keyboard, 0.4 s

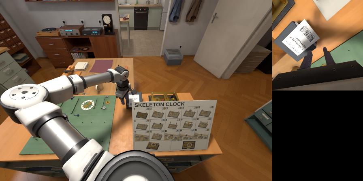R -77 552 450, 1 100 0, -42 0 -91, 37. Base. Camera 662, 0 71 70, 100 0 0

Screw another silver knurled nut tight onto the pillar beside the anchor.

> a89 f7 w1 q13
